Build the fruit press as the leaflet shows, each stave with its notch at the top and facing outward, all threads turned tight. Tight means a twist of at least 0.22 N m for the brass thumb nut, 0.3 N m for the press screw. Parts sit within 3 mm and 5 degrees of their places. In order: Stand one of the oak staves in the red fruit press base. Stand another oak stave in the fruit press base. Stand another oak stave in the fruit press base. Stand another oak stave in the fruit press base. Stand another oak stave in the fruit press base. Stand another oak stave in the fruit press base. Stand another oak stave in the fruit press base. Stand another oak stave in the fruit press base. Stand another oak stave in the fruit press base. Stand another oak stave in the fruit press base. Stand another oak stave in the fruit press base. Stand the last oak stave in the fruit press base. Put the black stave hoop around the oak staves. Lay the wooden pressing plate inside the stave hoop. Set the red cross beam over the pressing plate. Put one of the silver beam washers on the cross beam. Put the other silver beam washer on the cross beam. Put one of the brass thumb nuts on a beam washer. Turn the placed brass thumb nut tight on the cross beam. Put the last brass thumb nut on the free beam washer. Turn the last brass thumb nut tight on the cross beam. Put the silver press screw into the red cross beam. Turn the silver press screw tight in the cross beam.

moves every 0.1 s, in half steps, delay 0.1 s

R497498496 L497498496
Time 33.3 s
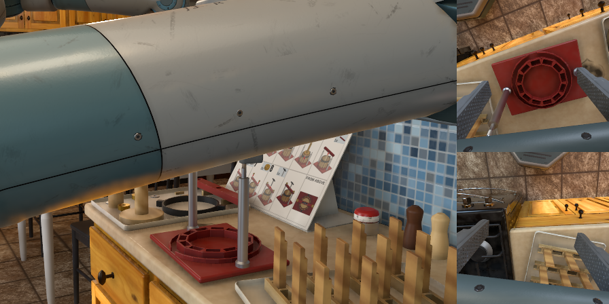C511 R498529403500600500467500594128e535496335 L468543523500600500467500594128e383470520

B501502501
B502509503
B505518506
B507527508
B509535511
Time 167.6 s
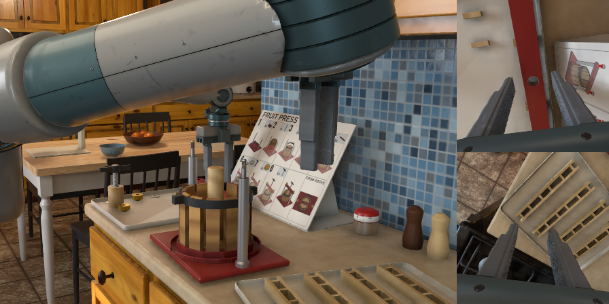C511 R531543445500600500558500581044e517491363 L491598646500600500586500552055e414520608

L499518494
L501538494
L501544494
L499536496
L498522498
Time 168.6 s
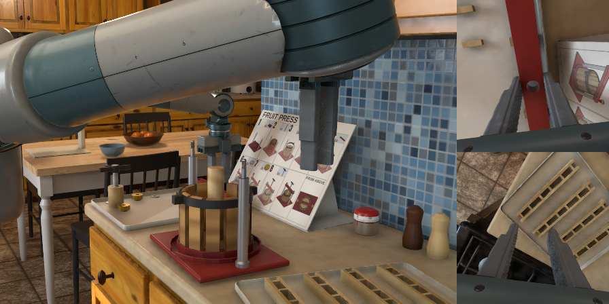C511 R531543445500600500558500581044e517491363 L491606645500600500585500552032e415524607

L496466490
L495432481
L490400451e465440522
L483382416500502498500
L477386380500504498500
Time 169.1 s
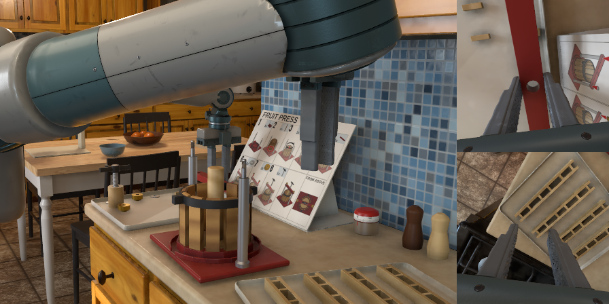C511 R531543446500600500558500581044e517491363 L490595640500600501585500552032e409517611

L476398360500506498500
L478410348498508500500
L479418341498508500500
L483418341498508500500e496456499
L487414342498506500500e507452493
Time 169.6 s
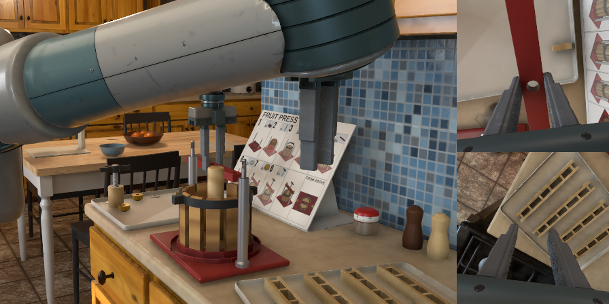C511 R531543446500600500558500581044e517491363 L486579612500600501587499549032e400507614

L490406347e522450486
L495398351498504500500e533448480
L502390356e546442472
L506386359e549438467
L511386362e556434460
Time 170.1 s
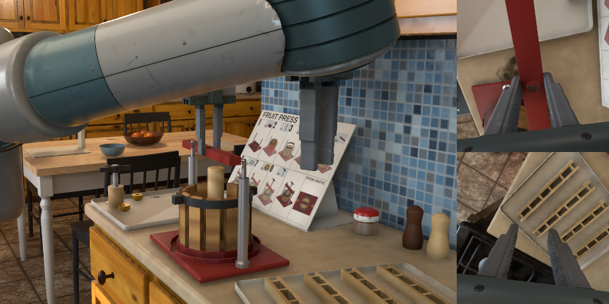C511 R531543445500600500558500581044e517491363 L486561583500600501588500547032e405497611

L514388360e565434452
L517400353e570436445
L518416345e577442438
L517450339e584456433
L513482339e586474432
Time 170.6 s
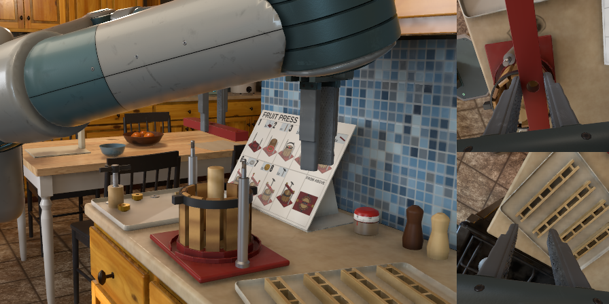C511 R531543445500600500558500581044e517491363 L490543552500600501588499547032e418485601

L509514363e574494445
L504532396e560508457
L501528437e538514475
Le522510486
hold
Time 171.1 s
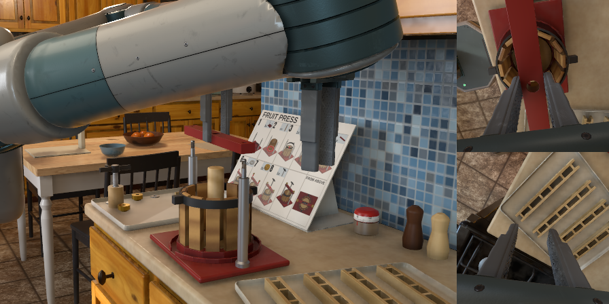C511 R532543445500600500558500581044e517491363 L491549535500600500589500546032e428485593

L495496497
hold
hold
hold
hold
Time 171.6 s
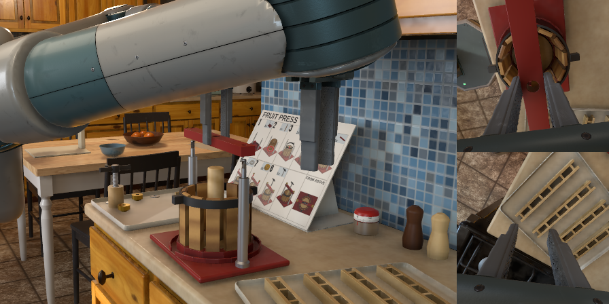C511 R531543445500600500558500581044e517491363 L491549535500600500589500546032e429485593

L496496501
L494502501
L494506501
L494510501
L496514501
L496516501
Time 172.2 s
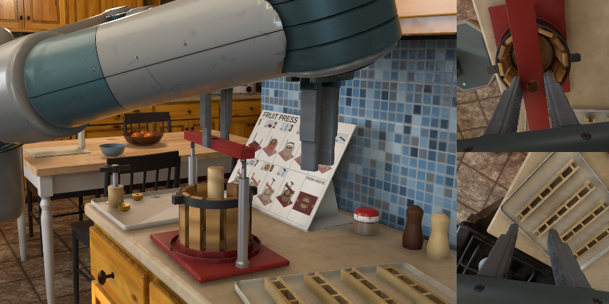C511 R531543445500600500558500581044e517491363 L491551535500600500589500546032e429486593

L496512501
hold
hold
hold
hold
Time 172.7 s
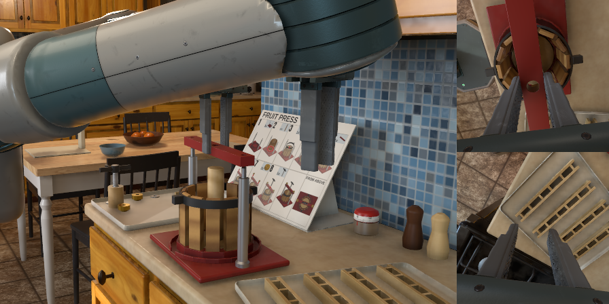C511 R531543445500600500558500581044e517491363 L491554535500600500589500546032e429488594

L496506501
L496520501
L496528501
L496526501
L496518501e506514499
L496512501e504508499
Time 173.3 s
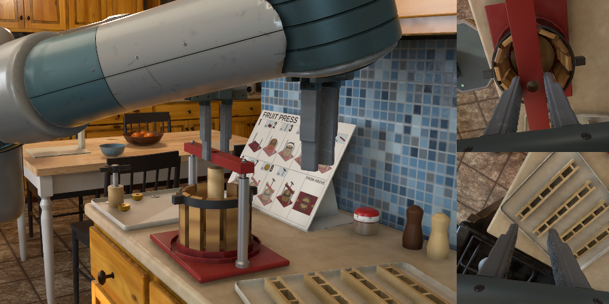C511 R531543445500600500558500581044e517491363 L491559535500600500589500546032e429491594

Le504502497
hold
hold
hold
L496500501500500500518
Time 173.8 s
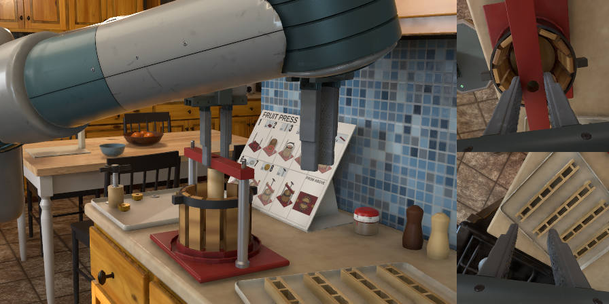C511 R531543445500600500558500581044e517491363 L491561535500600500589500546032e430491594

hold
hold
hold
L496482501500500500490
L492450503
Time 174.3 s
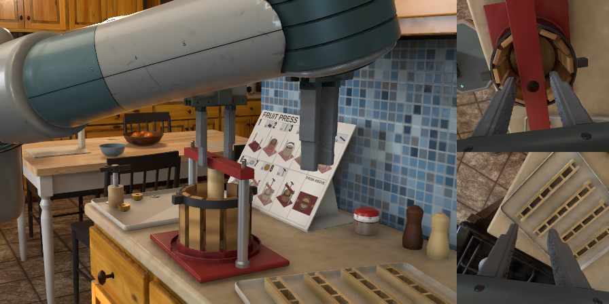C511 R531543445500600500558500581044e517491363 L491560535500600500589500546040e430491594

L476420516
L450404541e446452526
L421410570e413458547
L399428598e384472567
L389454621e367494576
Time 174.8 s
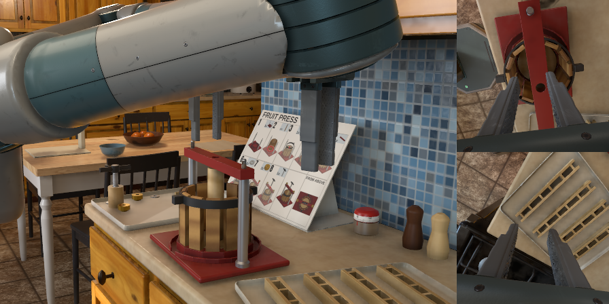C511 R531543445500600500558500581044e517491363 L480544546501600500589499546040e418483600

L385478633e357514577
L388502641e352532574
L391520645e351544566
L395532646e353550556
L397540646
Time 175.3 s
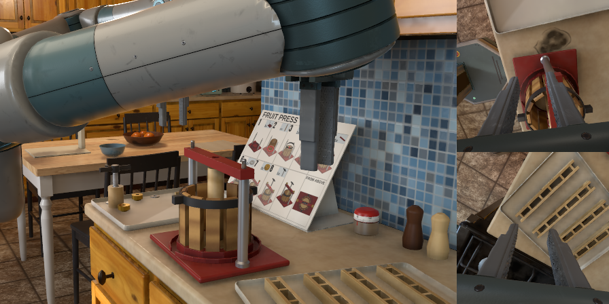C511 R531543445500600500558500581044e517491363 L459545574501600500589500546040e388488615

L397546644
L397548644
L397550644
L398550641e370552508
L396546642e372544500
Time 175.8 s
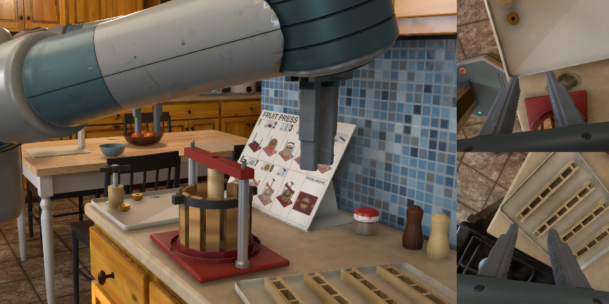C511 R531542446500600500558500581044e517491363 L440555602500600499589500546040e360500620

L392542638e377538493
L387542631
L387548619
L395568599
L411596574
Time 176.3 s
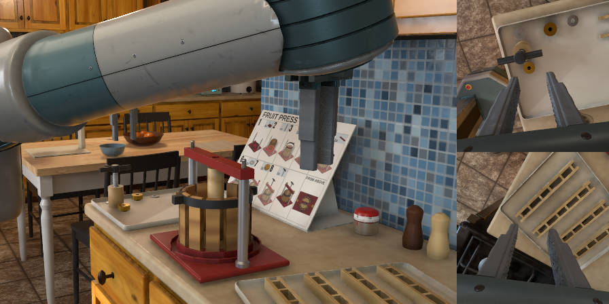C511 R531542446500600500558500581044e517491363 L419566626500600499589500546040e336508618

L434626550
L452652530
L470662515
L481662507
L490632502
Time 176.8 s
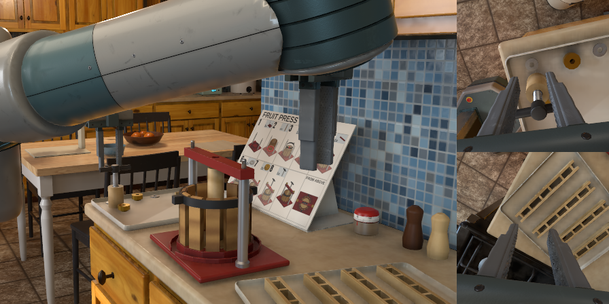C511 R531543446500600500558500581044e517491363 L411592632500600500589501546040e328515616

L494584499e509512505
Le507502503
L499512496
hold
hold
